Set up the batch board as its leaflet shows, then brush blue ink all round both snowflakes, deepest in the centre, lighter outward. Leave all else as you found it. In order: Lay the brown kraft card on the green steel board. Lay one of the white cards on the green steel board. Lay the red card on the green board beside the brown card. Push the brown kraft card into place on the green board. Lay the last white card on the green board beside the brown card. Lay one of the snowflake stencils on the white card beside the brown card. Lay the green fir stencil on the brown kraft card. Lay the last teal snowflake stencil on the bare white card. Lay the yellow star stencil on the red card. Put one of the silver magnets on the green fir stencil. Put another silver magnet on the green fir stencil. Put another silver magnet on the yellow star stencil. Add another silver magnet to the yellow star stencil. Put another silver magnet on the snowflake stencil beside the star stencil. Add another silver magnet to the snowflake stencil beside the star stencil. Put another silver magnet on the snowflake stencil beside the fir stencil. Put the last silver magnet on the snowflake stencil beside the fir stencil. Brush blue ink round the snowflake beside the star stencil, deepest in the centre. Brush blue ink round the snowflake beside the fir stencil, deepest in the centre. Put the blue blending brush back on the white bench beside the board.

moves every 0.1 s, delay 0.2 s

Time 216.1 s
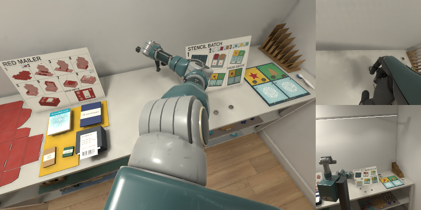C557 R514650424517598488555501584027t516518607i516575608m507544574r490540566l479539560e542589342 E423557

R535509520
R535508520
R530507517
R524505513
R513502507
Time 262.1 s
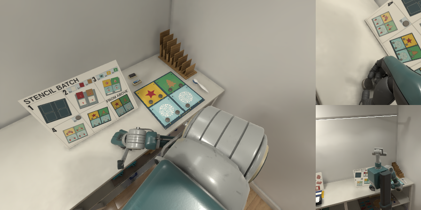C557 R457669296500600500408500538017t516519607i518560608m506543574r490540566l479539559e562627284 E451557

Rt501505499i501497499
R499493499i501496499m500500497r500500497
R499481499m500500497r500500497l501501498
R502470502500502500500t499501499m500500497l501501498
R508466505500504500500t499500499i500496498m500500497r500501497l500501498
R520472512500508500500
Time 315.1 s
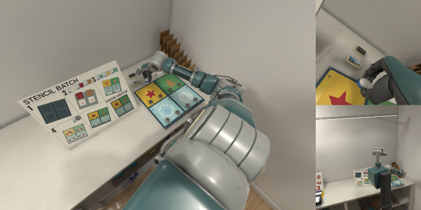C557 R489646391500600500445500584016t515528624i524559626m506559625r490543556l478542551e569595325 E451557

R531507448499498500500e538491465
R532508446499498500500
R533507447
R532507450500498499500
R527506457
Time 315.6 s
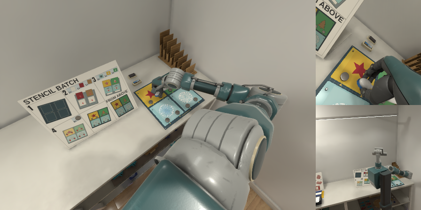C557 R506649366500600500441500581016t515528624i524559626m506559625r490543556l478542551e590588309 E451557

R521505467
R514503478t505523493m500495498
R506502489499499500500t504517495i497485494m500498499
hold
R499500500
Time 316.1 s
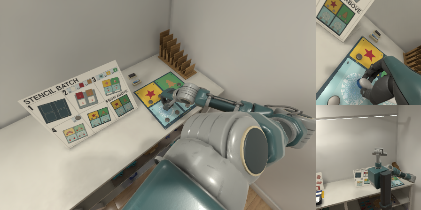C557 R517651349500600500440500580016t515528624i524559626m506559625r490543556l478542551e601589288 E451557

Rm500497499
R499500499
R499508499
R499517499
R500522499
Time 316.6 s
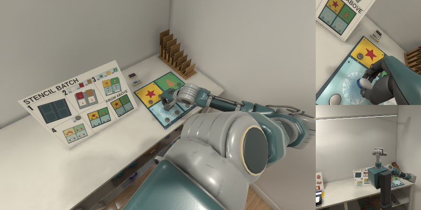C557 R517652349500600499439500579016t515528624i524559626m506559626r490543556l478542551e601588287 E451557

R500520499
R499516500
R499514500
R499508499
R500504499
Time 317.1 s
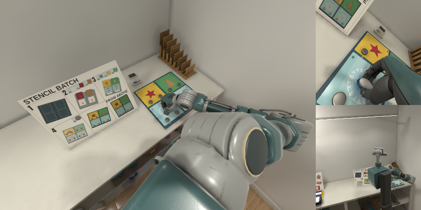C557 R517661349500600499439501579016t515528624i524559626m506559626r490543556l478542551e599592286 E451557

Rt504519495
Rt504520494i497484493m500496498
Rt504523493i497483493m500495498
R500501500t505526491i497482492m500494497
R502501501
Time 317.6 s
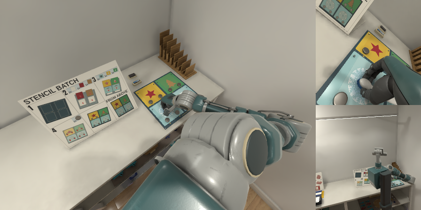C557 R517663349500600500439500579016t515527624i524558626m506559625r490543556l478542551e599593286 E451557

R503501503i496482492
R502501505t505525492
R499501506
R495501506
R493501503t505523493i496483493m500496499e497501508
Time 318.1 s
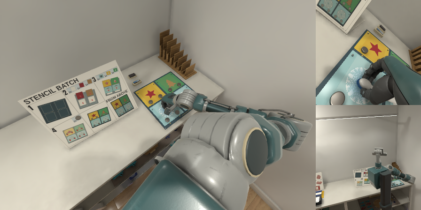C557 R517663350500600500439500579016t515528625i524558625m506558625r490543556l478542551e599592287 E451557

R491500499t505526491i496482492e497503505
R492500495e497504501
R494501491m499495498e498505496
R498501489e501502493
R503501489e504498491
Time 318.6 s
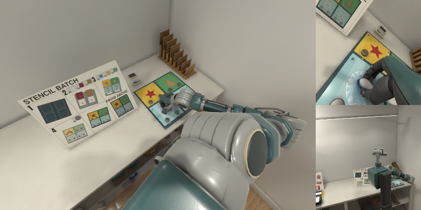C557 R514663351500600499439500579016t515528624i523558626m507559625r490543556l478542551e597594289 E451557

R508501491e506494491
R512501496e507491494
R513501502e507490499
R511501509e504490506
R505501514e501493511
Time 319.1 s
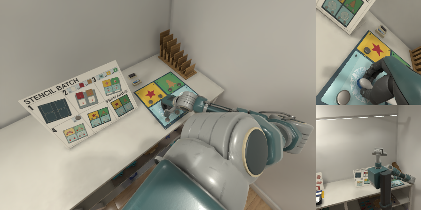C557 R518663347500600500439500579016t515528624i523559626m506558625r490543556l478542551e599593285 E451557

R497501516e496498516
R490501515t504523493m500496499e493503517
R484501509t504524492e491507514
R481500502t504525492m500496498e490511509
R481501493t504523493i498483493m500497499e492512502
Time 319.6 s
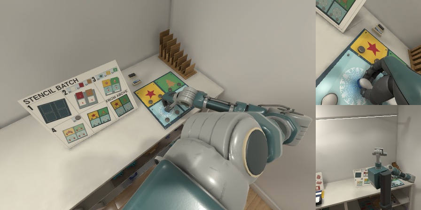C557 R518662354500600499439500579016t515527625i523558625m506558625r490543556l478542551e599591290 E451557

R485501486t504521494i498484494e495511495
R492500481t505523493i497483493m500496498e499507489
R499501479t506526491i495482492m500494497e504503485
R506501480e507498484
R511501484t505523493i497483493m500496498e510493484
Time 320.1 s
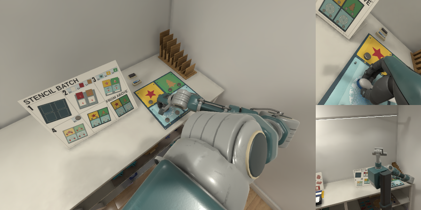C557 R511663349500600499439500579016t514528624i524558626m506559626r490543556l478542551e596596290 E451557

R516501488t505525492i498481492m500495498e511488486
R519501494t504525492e511486489
R519501500e510485494
R518501507e508485501
R514501513e505486508
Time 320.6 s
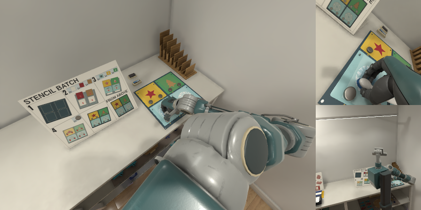C557 R518663343500600499439500579016t515528624i524559626m506559625r490543556l478542551e600593283 E451557

R510501517t504524492i496482492m500496498e502490512
R505501520e500492516
R501501520t504523493e498494518
R497501520t505524493e495497520
R492501519t505525492i498481492m499495499e493501519
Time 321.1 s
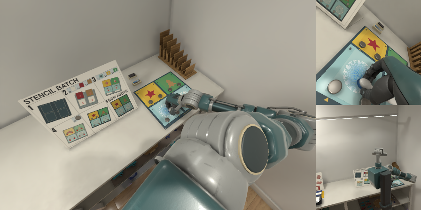C557 R524663351500600499439500579016t515528624i523559625m507558625r490543556l478542551e602587286 E451557

R487501516t505526491e492504518
R483501512m499496499e490507517
R480500507e490509514
R479500503e489510512
R479500498t507523493i493485493e490512507
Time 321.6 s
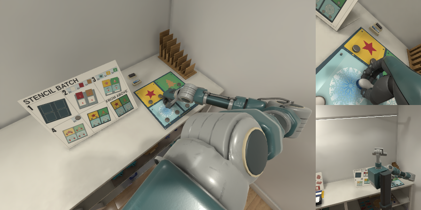C557 R519663359500600499439501579015t513528624i528556625m506558625r490543556l478542551e599587295 E451557

R480500493t508525492i492483493m500495498e491512503
R482500488i492483492e493513498
R484500485t509525492i494482492e495511496
R488501482t507522493i496482492m501497498e497510493
R492501480t505520494i497483493m501498499e500508490
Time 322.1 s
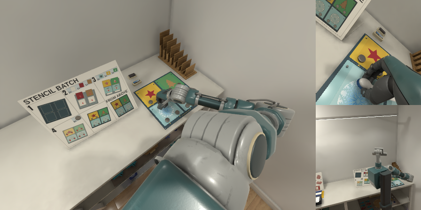C557 R509663356500600499439501579016t515528624i523559626m505558626r490543556l478542551e594593297 E451557

R497501479t503519494i496484494e502505487
R501501478t503522493i497482493m500497499e505502485
R505501479t503524492i497481492m499496498e507499484
R509501482t504525492m499495498e509496484
R514501487i496480492e511490486
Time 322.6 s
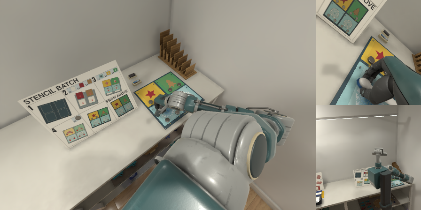C557 R507662347500600500439500579016t516528624i524559626m506559625r490543556l478542551e594597292 E451557

R518501492m500495498e512487488
R520501495e512485489
R521501497t502524492e512484490
R521501497e511483491
R520502500e510484494
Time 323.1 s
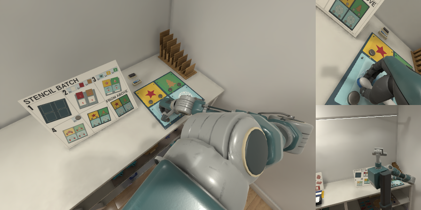C557 R515662342500600500439500579016t517529624i521560626m506558625r490543556l478542551e599593285 E451557

R516502506e507486501
R512501513e503489509
R506501518e500492515
R502502518e498495516
R500501511e498497511
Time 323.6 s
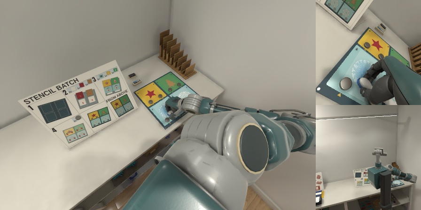C557 R523662345500600499439500579016t516528624i521560626m506558625r490543556l478542551e603586284 E451557

Rt501522493i499481492m500497499e499499504
Rt501524492i499480491m500496498
hold
Rt504524492i496481492
R498493499i495483493m500494498e501500498
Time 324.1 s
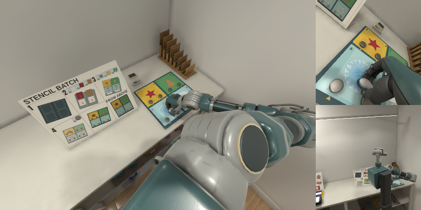C557 R524663349500600499439500580016t513528624i525558626m506559626r490543556l478542551e603584287 E451557

R498482500e501501494
R492473510501502500500t507522493e496510496
R484471521501503500500t507516495i497486494m500496498e490514511
R473479537500505500500
R466491550500507500500t506517495
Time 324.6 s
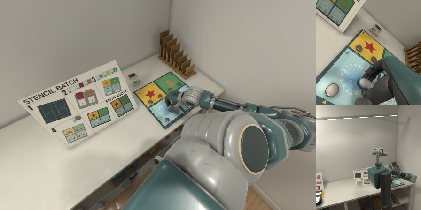C557 R522655351500600500441500581016t513528624i524558626m506560626r490543556l478542551e602586285 E451557

R462498558500509500500t504518495
R461499558500509500500t504520494i498484494
R461498556501509500500t504523493i497483493m500495498
R463498555501508500500t504525492i496482493m500494498
R463499555501508500500
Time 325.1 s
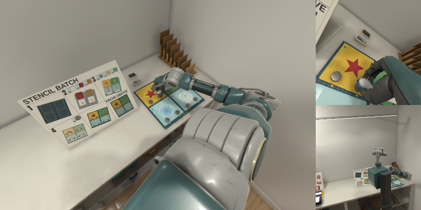C557 R507652374500600499450501587016t515528624i524559626m506559625r490543556l478542551e588593308 E451557

R463499555501508500500t505525492i497481492
R461500555501509500500
R461499556501509501500
R460500555501509501500
R459500554501508500500
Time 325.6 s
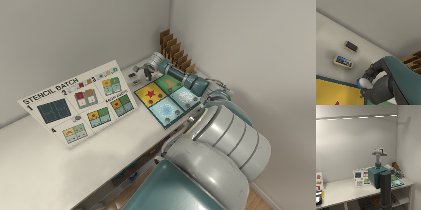C557 R486652405501600499465501593016t515528624i524559626m507559626r490543556l478542551e561601325 E451557

R454498539501507500500
R448494521501506500500
R453493500
R464493489
R480497487t505524492
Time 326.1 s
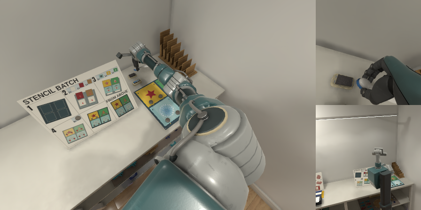C557 R467651425500600498476502597016t515528624i524559626m507559626r490543556l478542551e525598335 E451557

R492498492501500500500t504517495i497486494m499497498
hold
R499500498
Rm500497499
hold
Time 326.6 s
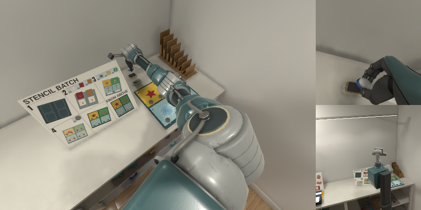C557 R457649422500600500477500597016t515528624i524559626m506559625r490543556l478542551e518598335 E451557

hold
hold
R501498497
R501497497
hold
hold
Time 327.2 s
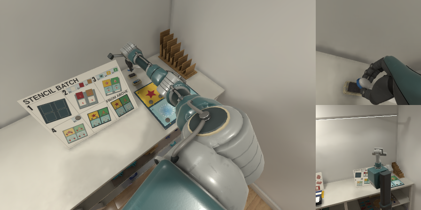C557 R457649422500600500477500597016t515528624i525559626m506559625r490543556l478542551e518598335 E451557

hold
R500509498
R500518498
R500522498
R501518499
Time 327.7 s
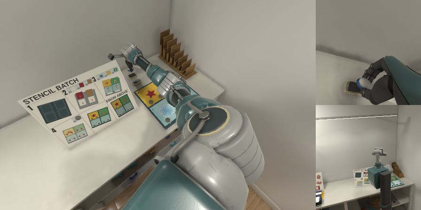C557 R457651422500600499477501597016t515528624i525559626m506559625r490543556l478542551e518599335 E451557

R501515498
R501512498
R500506498
hold
hold
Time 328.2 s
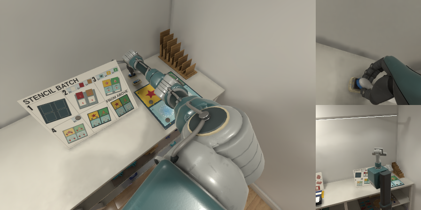C557 R457660422500600499477501597016t515528624i525559626m506559625r490543556l478542551e515600333 E451557

R501501498
hold
R501502498
Rt504520495i496483494
Rt505523493i496482493m500495498
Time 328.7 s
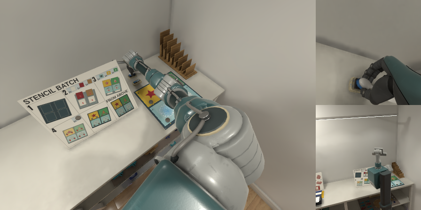C557 R457660422500600500477500597016t515528624i525559626m506559625r490543556l478542551e515600334 E451557

Rt505525492i496481492m500494498
hold
R501496498m500495498
R500486498
R507474497500499500500t505522493i496483493m500497499
R520467494500496500500t505518495i496486494m500498499
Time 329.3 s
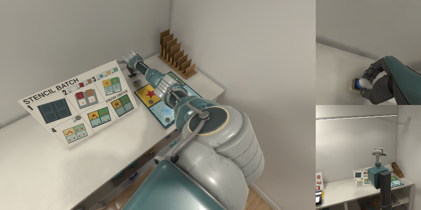C557 R457660422500600500477500597016t515528625i525558626m506558625r490543556l478542551e515600334 E451557

R538471491500492500500t505519494i496485494
R554481489500488500500t505522493i496483493m499496498
R564490486500486500500t504524492i497482492m499495498e572496495
R567493485500485500500t504525492i497481492
R566493481499486500500
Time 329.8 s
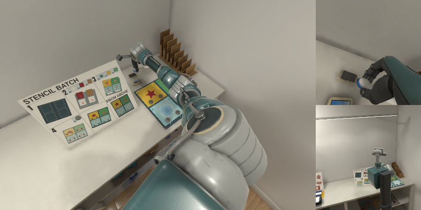C557 R470648420500600500468500595016t516528625i524559626m506559625r490543556l478542551e534601334 E451557

R564494477499487500500
R560497472500490500500
R553499468500492500500e555484474
R548501464499494500500e541504463
R549503459499495500500t507525492i494481492e536514454
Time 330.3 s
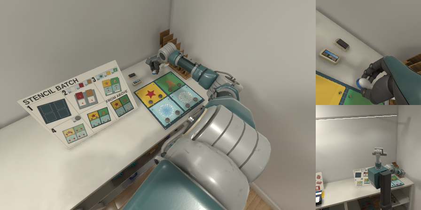C557 R502646410500600501448500585015t514528625i526558626m506559625r490543556l478542551e569593326 E451557

R552506456499497500500e537511448
R553507455499498500500
R553508457499498500500
R552509461
R548509466500499500500
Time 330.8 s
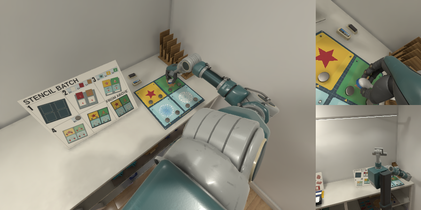C557 R527647390500600500441500581015t515529625i526559626m506559625r490543556l478542551e589596304 E451557

R538508475
R526506483i493480491
R513503492499499499500t506524492
Rt505517495i497484494m501498499
Rt502518495i503484494m501500500
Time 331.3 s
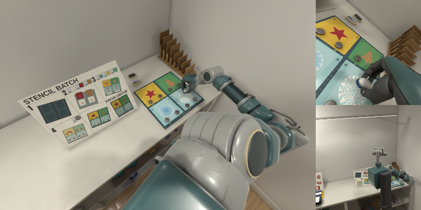C557 R548651376499600500440499580015t515529625i524559626m506558625r490543556l478542551e597596283 E451557

Rt499517495m500495497
hold
hold
R499500500
R498501500
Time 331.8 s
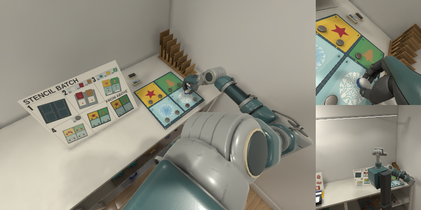C557 R549652375500600500439500579016t516527625i523559626m506558625r490543556l478542551e598596282 E451557

hold
hold
hold
R499509500
R499518500
R499522499t502519495i498486495
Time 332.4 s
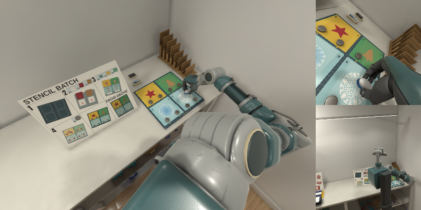C557 R549652375500600500439500579016t516527625i523559626m506557624r490543556l478542551e598596283 E451557

R499519499
R500516499
R500513499
R499507499
R499502499
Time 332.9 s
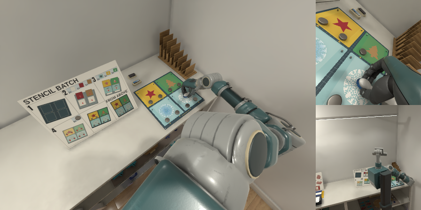C557 R549661375500600499439501579016t515527625i524558626m506557624r490543556l478542551e596599283 E451557

Rt503521494
Rt503523493i497485494m500494497
Rt503526492i497484494m500493497
R498501500t504527491i497484493
R496501501
R494501500i496484493
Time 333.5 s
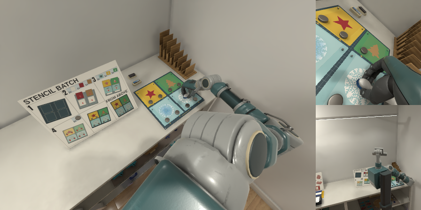C557 R549663375500600500439500579016t515527625i525558626m506557624r490543556l478542551e595600283 E451557

R493501498
R494501495
R496501492
R500501491
R504501492
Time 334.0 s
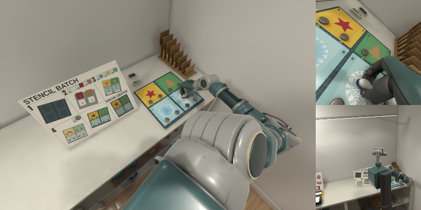C557 R547663375500600500439500579016t514527625i525557626m506558625r490543556l478542551e595600283 E451557

R508501495
R510502499
R509502503
R506501508
R502501511t506526491i496483493
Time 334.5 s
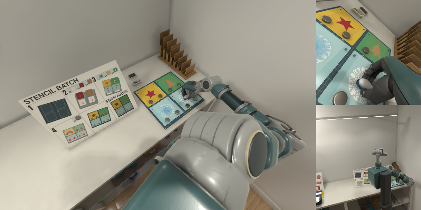C557 R550663373500600500439500579016t514527625i525558626m506558625r490543556l478542551e596599281 E451557

R496501512
R490501509t506523493i496485494m500494497
R485501503t505525492i496484493m500493497
R483501496t505526491i496483492
R485501489i496483493m499493497
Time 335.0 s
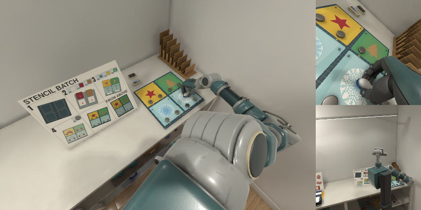C557 R549663378500600499439500579016t515527625i524558626m506557624r490543556l478542551e595599285 E451557

R491501484
R499501481
R507502482
R513502486
R518502493
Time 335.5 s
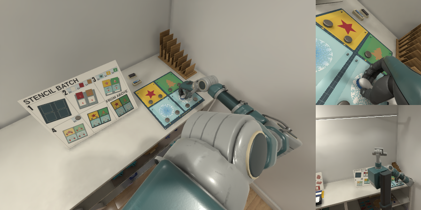C557 R545663372500600500439500579015t515528625i525558626m505558625r490543556l478542551e595601282 E451557

R519502501
R517502508t505525492i495481492
R512502514
R506502518
R501502520
